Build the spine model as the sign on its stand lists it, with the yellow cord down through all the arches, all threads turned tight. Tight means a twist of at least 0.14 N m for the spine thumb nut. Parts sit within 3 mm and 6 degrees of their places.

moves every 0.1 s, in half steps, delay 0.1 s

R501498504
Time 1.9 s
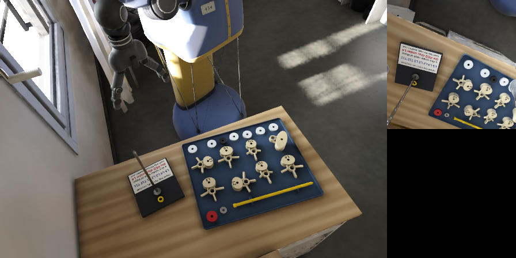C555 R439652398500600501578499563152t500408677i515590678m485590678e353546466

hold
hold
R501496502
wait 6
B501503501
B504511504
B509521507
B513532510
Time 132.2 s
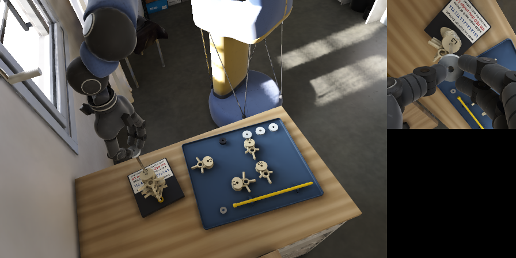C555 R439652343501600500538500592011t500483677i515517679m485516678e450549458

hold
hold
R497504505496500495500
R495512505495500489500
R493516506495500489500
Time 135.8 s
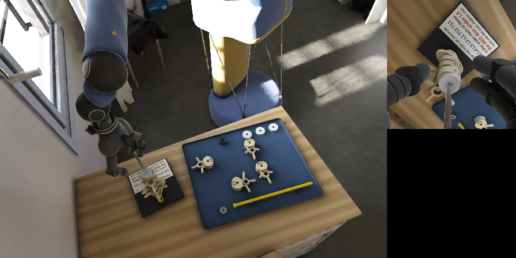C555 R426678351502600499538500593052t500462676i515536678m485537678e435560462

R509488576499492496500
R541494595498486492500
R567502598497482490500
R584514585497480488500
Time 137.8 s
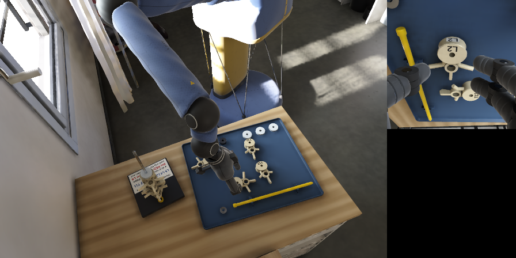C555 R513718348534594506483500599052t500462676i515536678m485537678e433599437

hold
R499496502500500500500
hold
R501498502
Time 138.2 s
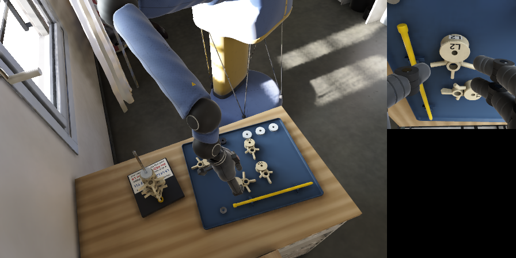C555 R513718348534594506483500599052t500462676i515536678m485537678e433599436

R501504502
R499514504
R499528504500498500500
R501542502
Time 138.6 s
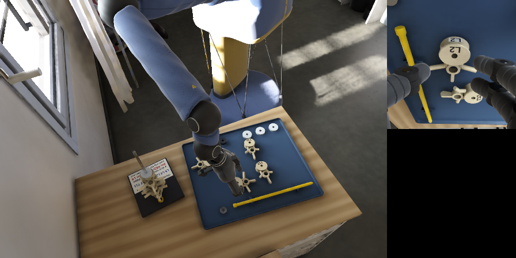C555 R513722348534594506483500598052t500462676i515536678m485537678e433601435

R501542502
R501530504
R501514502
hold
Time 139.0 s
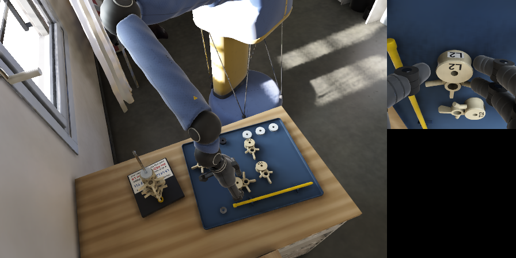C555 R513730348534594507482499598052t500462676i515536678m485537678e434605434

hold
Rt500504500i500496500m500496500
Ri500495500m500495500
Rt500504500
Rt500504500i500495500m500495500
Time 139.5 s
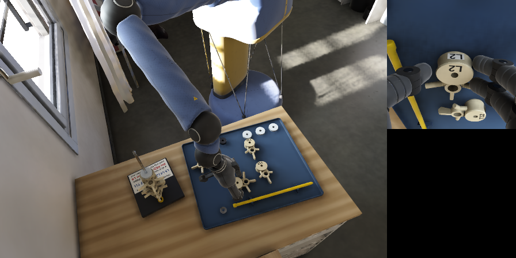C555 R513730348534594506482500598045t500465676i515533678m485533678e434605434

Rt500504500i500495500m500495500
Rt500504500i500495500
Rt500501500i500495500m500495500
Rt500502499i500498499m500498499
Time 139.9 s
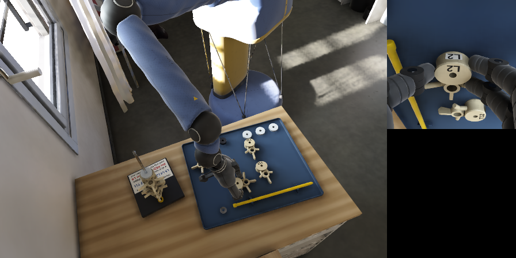C555 R513730348534594507482499598038t500468676i515529678m485528678e434605434

Rt500509498i500493498m500494498
Rt500515496i500490497m500491497
R499496504t500516495i500489497m500490497
Rt500516495i500488497m500488497
Rt500513496i500489497m500490497
Rt500510497i500491498m500492498
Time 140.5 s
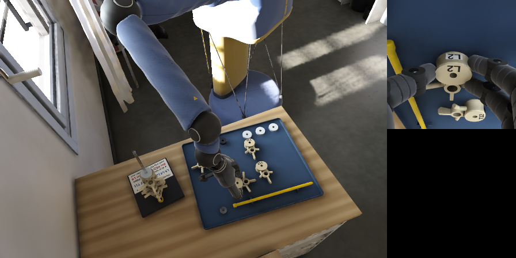C555 R513730348534594506482500598036t500470676i515529678m485528678e434605434

hold
R501492502
R501474502e498504501
R497452503e494492508
R486420502498506501500
R471394500500516500500
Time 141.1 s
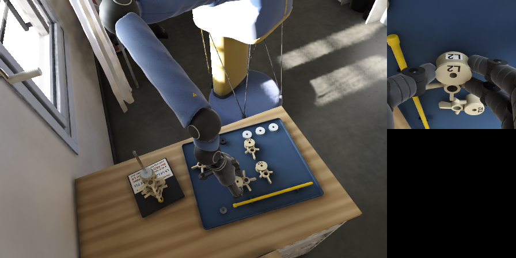C555 R513723348534594506483500599036t500470676i515529678m485528678e432600437

R449386497500528500500
R432392496500536500500t500511497i500490497m500491498
R424396494501540498500t500513496i500489497m500490497
R419398493501542498500t500514496i500488497m500488497
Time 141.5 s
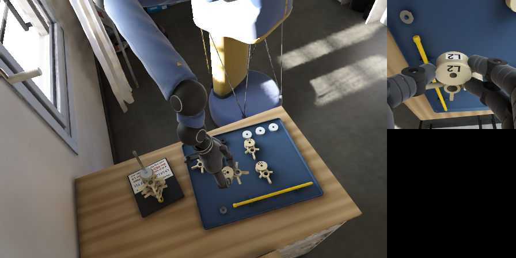C555 R500699346534594498506500600036t500470676i515529678m485528678e426587451

R419398493500544500500t500515496i500487497
R419396493501544502500
R419398493500544500500
R421398493500544500500
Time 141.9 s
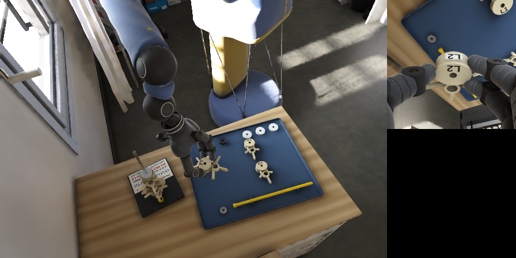C555 R482677344532594486539500592035t500470676i515528678m485528678e420579464

R419398493500544500500
R419398493500544500500
R414406495500544500500
R405420495501544502500
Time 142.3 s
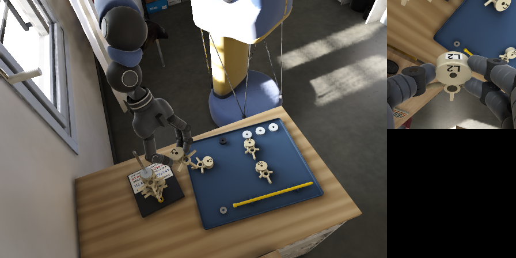C555 R464655341526594476568500574035t500470676i515528678m485528678e419571474

R404444498501542502500
R413468499500536500500
R432486502500526500500
R455494502501516502500t500513496i500489497m500490497
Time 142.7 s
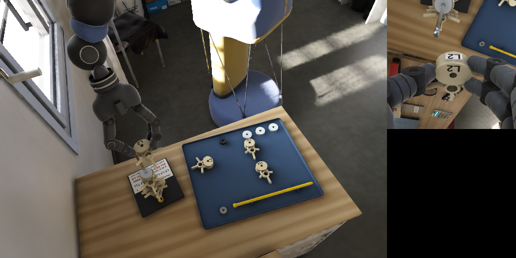C555 R443645340518594470586499551035t500470676i515528678m485528678e418569479

R480496503501508502500t500511497i500491497m500491498
Rt500510497m500492498
hold
R502498501
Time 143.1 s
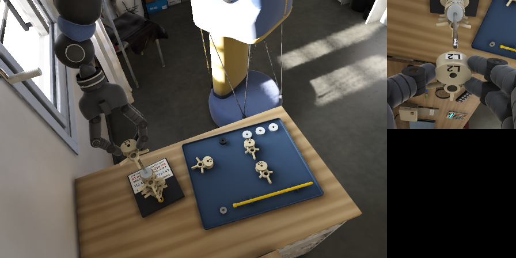C555 R439645341516594470589500546036t500470676i515529678m485528678e418569479

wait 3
R502498501
hold
hold
R502496501
hold
R500502508500502500500
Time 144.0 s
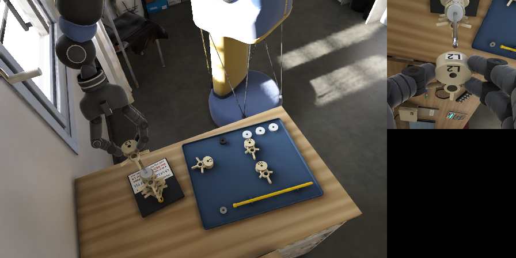C555 R440645340516594470589500546036t500470676i515528678m485528678e418569479

R497512518500504500500
R495516520500504500500
R497518513
R500518506
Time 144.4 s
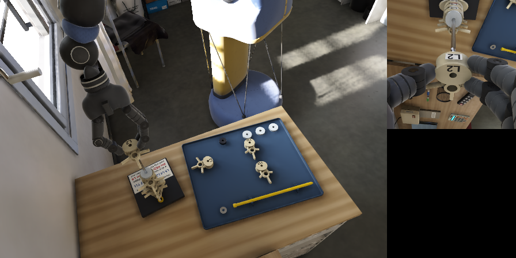C555 R439649343515594469590500544036t500470676i515528678m485528678e416571482

R503516503
R502508501
hold
hold
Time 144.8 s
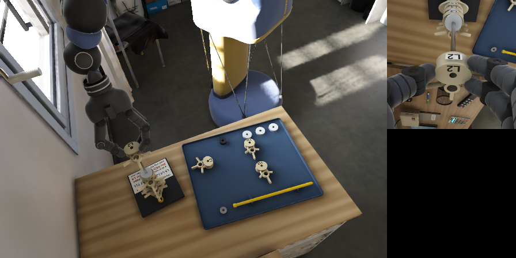C555 R439652343515594470590500544036t500470676i515528678m485528678e415572482

hold
hold
R499506504496500499500
R499516504493500498500
R499518504
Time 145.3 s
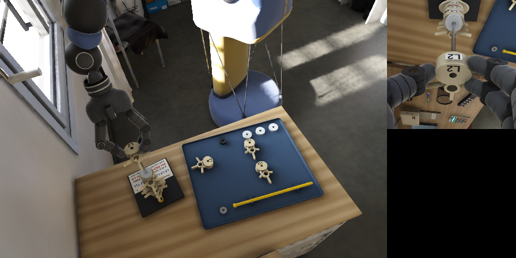C555 R438654343516593467590500544036t500470676i515528678m485528678e413574484

R501514504498500499500t500511497m500491498
R501506504m500492498
Rm500491498
Rt500513496i500490497m500490497
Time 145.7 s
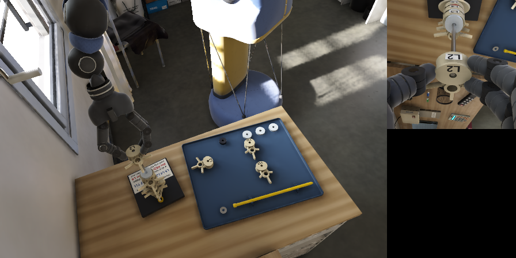C555 R439656343517593466590500544036t500470676i515528678m485528678e411576484

Rt500515496i500488497m500489497
R501500502t500515495m500488497
R502520501505500503500
R502544499507500504500t500515495
R501570498
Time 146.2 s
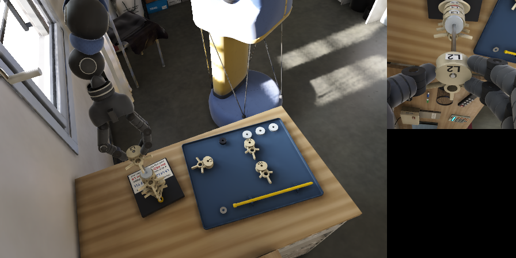C555 R439660343515594468590500544035t500470676i515528678m485527678e412577481

R500586500t500513496i500490497m500490497
R501586502t500510497i500491498m500492498
R501574502t500512496i500490497m500491497e487546483
R501550502t500514496i500489497m500489497
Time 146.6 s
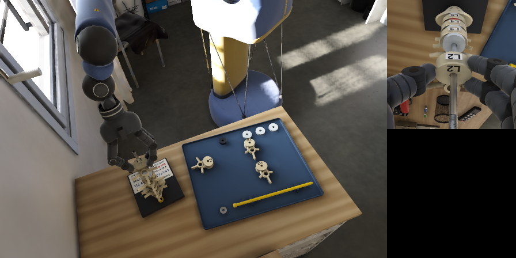C555 R438678343515594469590500544035t500470676i515529678m485528678e409585479

R502530501t500512496i500490497m500490497
R502512501t500510497i500491498m500492498
hold
hold
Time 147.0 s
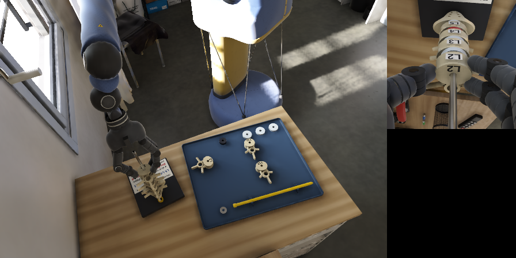C555 R439685343515594469590500544036t500470676i515529678m485528678e408588479

R501498502t500505499i500496499m500496499
Rt500501500i500499500m500499500
Rt500499500i500501500m500501500
Rt500498500i500503500m500503500
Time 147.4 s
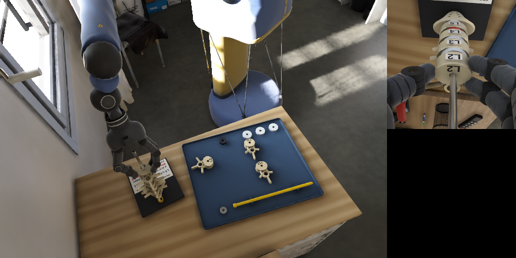C555 R439685343515594469590500544039t500468677i515530678m485529678e408588479

Rt500496500i500504500m500504500
Ri500504500m500504500
Rm500503500
Rm500502500
R500488506
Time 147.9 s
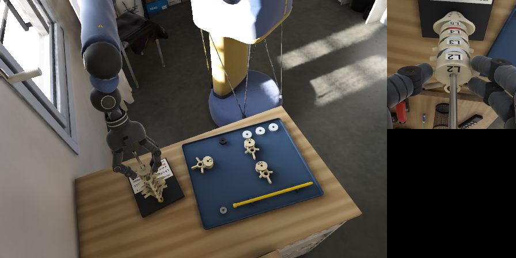C555 R439685343515594469590500544046t500465677i515534678m485533678e408588479

R499472513
R488464532
R473470559
R471480574500502500500
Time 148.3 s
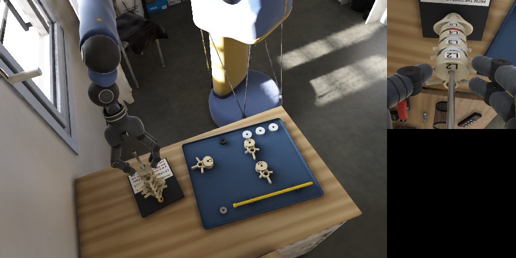C555 R436680348515594469590500544047t500465677i515534678m485534678e406584487

R487492574502506499500
R521508563504510501500t500508500i500491500m500491500
R564526551509516504500t500512500i500487500m500488500
R595536544511520503500t500508500i500492500m500493500
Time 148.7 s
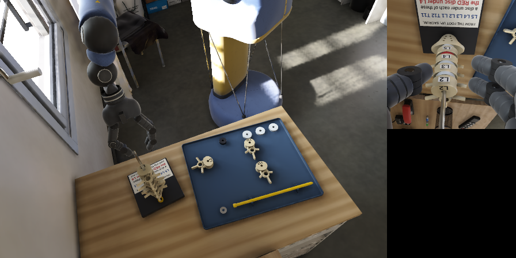C555 R437680363512595470592500538039t500469677i515530678m485530678e404583496

R608542547511524503500t500505499i500496499m500496499
R611542548511524503500t500503500i500497500m500496500e509518450
R611542548513524503500t500505499i500495499m500496499e510522439
R613542548513524501500t500510497i500491498m500492498
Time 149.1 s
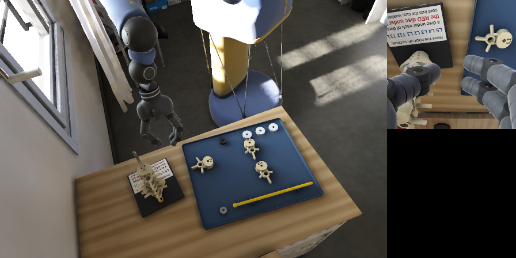C555 R460690374505597476598501521024t500476676i515523678m485523678e406585488

R613542548513524501500t500502500i500498500m500498500
R611542548513524501500t500498501i500502501m500501501
R611542548512526499500t500495502
R611544548512526499500
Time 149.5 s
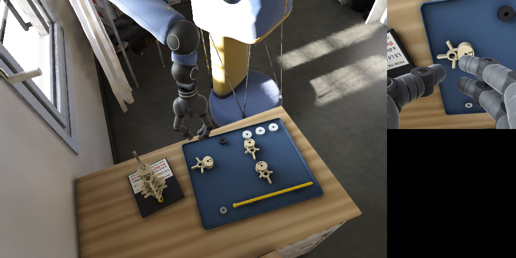C555 R485700384500599484600501502018t500479676i515520678m485520678e411590471

R611544548512524499500e532556406
R611544548512524497500e535566407
R609542549512524497500e541572408
R602538546512524497500
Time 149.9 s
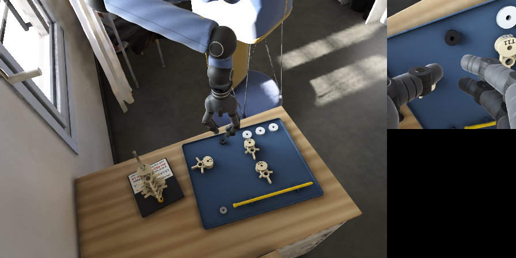C555 R509710395499600492598500483021t500478677i515521678m485521678e419604450

R592534541510520497500
R573526532508516498500
R550518523505512496500e526524466
R527508515503506497500e515500486
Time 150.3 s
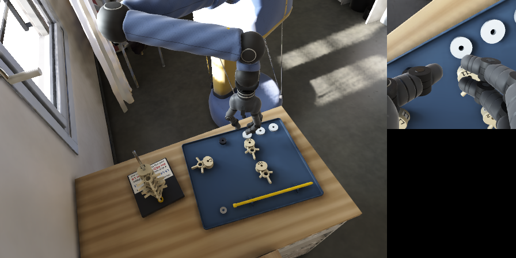C555 R527718403499600499595500469021t500478677i515521678m485521678e428616436

R511500509e507494496
hold
hold
hold
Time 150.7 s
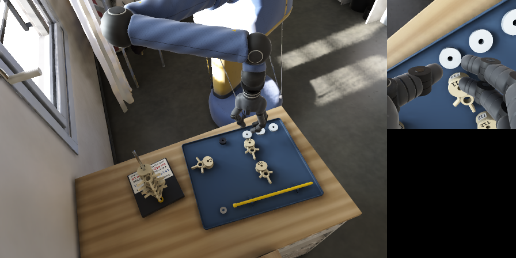C555 R530718404500600500594500467021t500478677i515521678m485521678e429616435

hold
hold
R499496502
R497496503
hold
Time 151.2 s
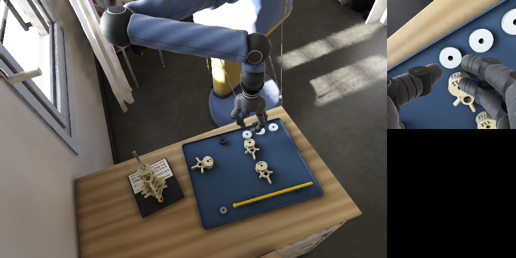C555 R529718404500600500594500467021t500478677i515521678m485521678e428615436

hold
hold
R501510504e502486501
R501524504e508474500
R501538504e510474497
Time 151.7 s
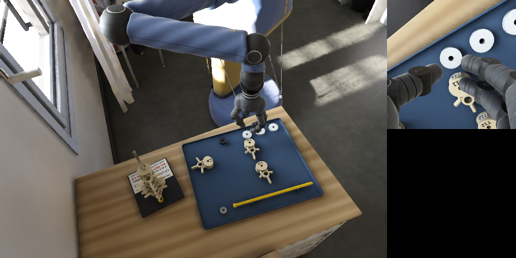C555 R529720404500600500594500467021t500478677i515521678m485521678e429613436

R501542502e510478497
R501536502e511482495
R501522502e508484498
R501508504e504488501
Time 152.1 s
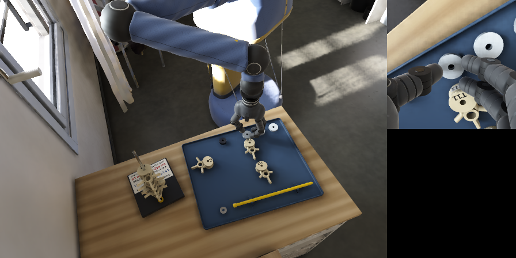C555 R529729404500600500594500467021t500478677i515521678m485521678e432610434

hold
R501496502
Rt500504500i500495500m500496500
Rt500505500m500495500
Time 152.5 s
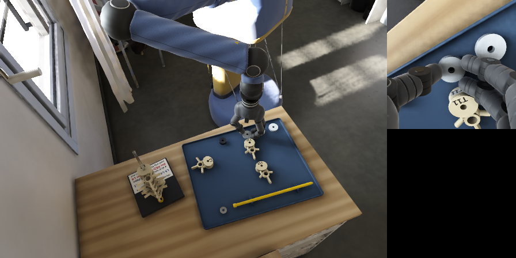C555 R529730404500600500594500467021t500478677i515521678m485521678e432609434

Rt500505500i500494500m500495500
Rt500505500i500499500m500495500
Rt500505500m500495500
Rt500501499i500498499m500499499
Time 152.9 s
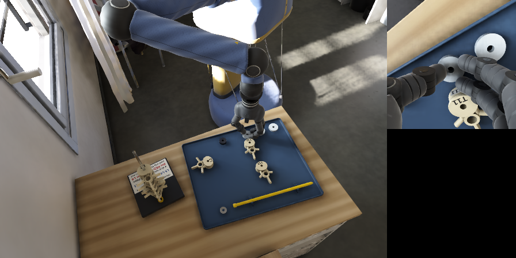C555 R529730404500600500594500467011t500483677i515517679m485516679e432609434

Rt500505498i500494498m500495498
Rt500510495i500490496m500491496
Rt500514494i500487495m500488495
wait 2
R501476502e504476505
R498450501500502500500e504444515
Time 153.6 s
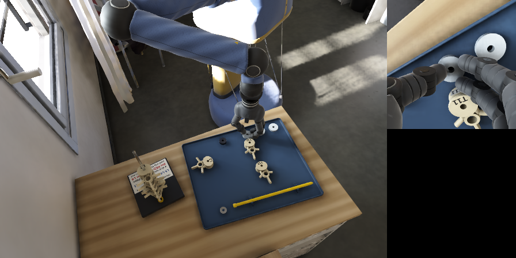C555 R529729404500600500594500467011t500483677i515517679m485516679e432607435

R486418494e493422535
R468396482500504500500
R445394465500508500500
R428404451500510500500
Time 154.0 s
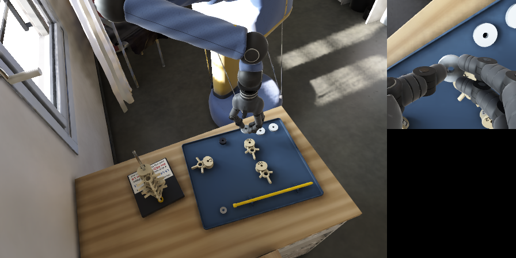C555 R524711401500600500593500465011t500483677i515517679m485516679e429589445

R420412443502510499500
R417414442500510500500
R416414444500512500500
R417412446501512502500
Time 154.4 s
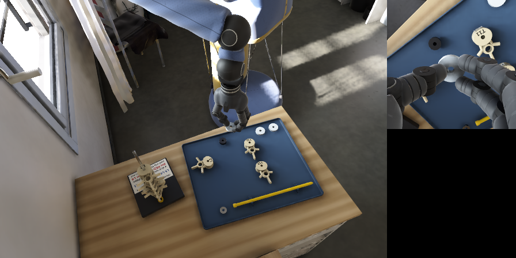C555 R507692388501600500590499457011t500483677i515517679m485516679e426576459

R418412444499512502500
R420414443499510502500
R418414444500510500500
R419414446500512500500
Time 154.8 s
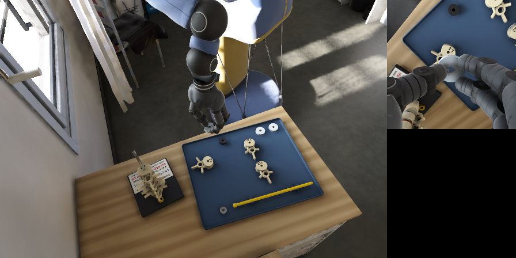C555 R488673375501600500587500450011t500483677i515517679m485516679e427567466

R419414446499512502500
R418414444499510502500
R417418442499510502500
R413424441499512502500
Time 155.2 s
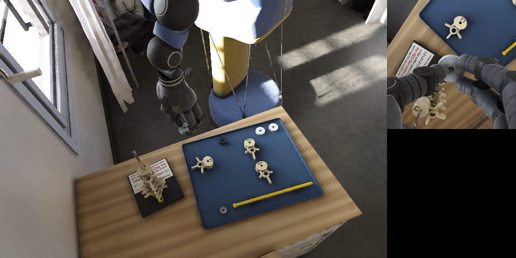C555 R469655362501600500582499443011t500483677i515517679m485516679e434558466

R406440437499512502500
R401460434499512502500e553486450
R406484437499512502500e566480446
R419500446499510502500e573476449
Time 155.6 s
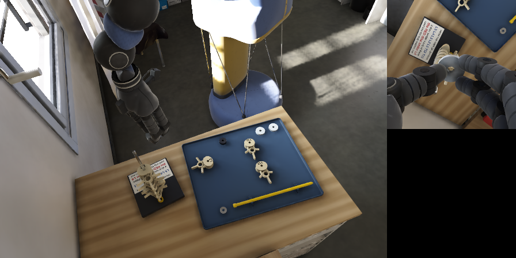C555 R448643347501600500576500435011t500483677i515517679m485516679e446553458

R440506463499506502500e559486457
R461506478e537496469
R479504491e516504481
Re503508489
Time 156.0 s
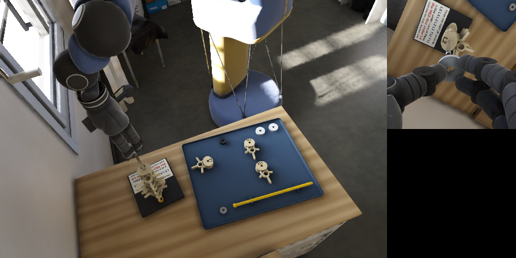C555 R436645339500600501574500432011t500483677i515517679m485516679e455549452

R499498504498502501500
hold
hold
hold
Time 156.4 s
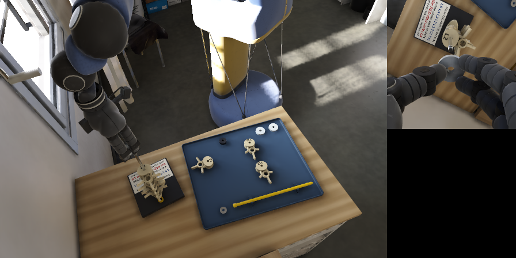C555 R436645339500600500573500432011t500483677i515517679m485516679e454549453

hold
R496498499
R492496494
R495496495
R498498501
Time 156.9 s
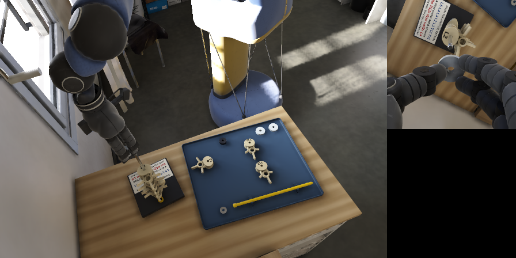C555 R435645338500600500573500432011t500483677i515517679m485516679e455550451

hold
hold
hold
hold
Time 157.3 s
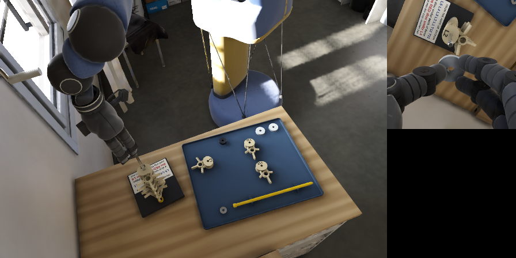C555 R435645338500600500573500432011t500483677i515517679m485516679e455550451

R493496510
R484496517
R488496516
hold
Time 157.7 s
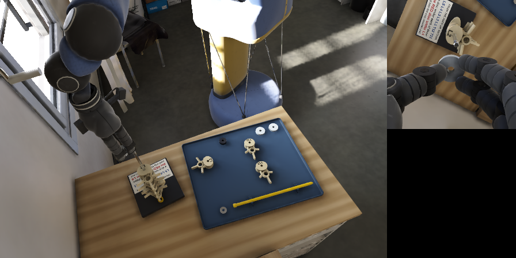C555 R432645340500600500573500432011t500483677i515517679m485516679e453550453

hold
hold
R518504512
R533512522498500501500
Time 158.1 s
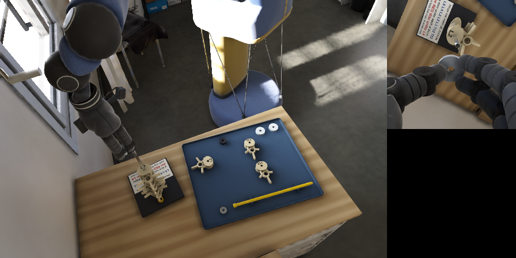C555 R434646340500600500573500432011t500483677i515517679m485516679e453550454

R531516521
R521518515
R510520507
R503516503
